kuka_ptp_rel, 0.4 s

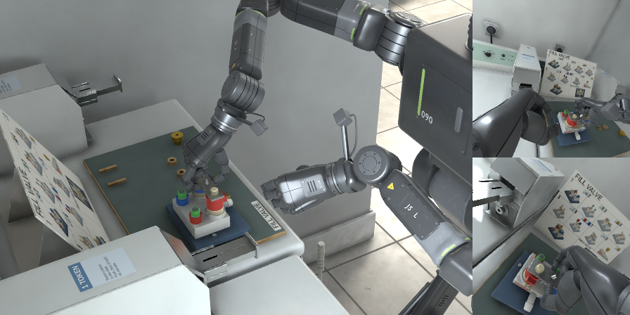R joints 111 52 -122 114 59 -54 75, 493 -221 106, 0 3 -100, 100 1 0, 17, tips 17 24 107, 17 67 108, 6 45 63, -10 43 56, -22 42 51. L joints 68 37 -69 127 36 -60 115, 430 -42 214, 7 -81 -58, -100 -8 0, 6, tips 15 -31 124, 15 -63 126, 6 -43 74, -10 -40 66, -21 -39 59. Torso joints 375. Base. Camera 1008 991 1141, -35 -73 -59, -89 46 -3

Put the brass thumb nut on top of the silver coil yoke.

R: PTP_REL {A1 1.47, A2 0.27, A3 0.78, A4 0.25, A5 2.15, A6 -1.09, A7 -1.40}
R: GRIP(24.1)
R: SET_thumb({thumb_x -0.9, thumb_y -4.0, thumb_z 0.0})
R: SET_index({index_x -1.0, index_y 5.8, index_z 0.0})
R: SET_middle({middle_x 0.0, middle_y -0.2, middle_z 5.5})
R: SET_ring({ring_x 0.1, ring_y -2.3, ring_z 4.2})
R: SET_little({little_x 0.6, little_y -3.0, little_z 3.0})
L: PTP_REL {A1 -0.01, A2 0.02, A3 0.01, A4 0.09, A5 -0.04, A6 -0.05, A7 0.05}
L: GRIP(6.6)
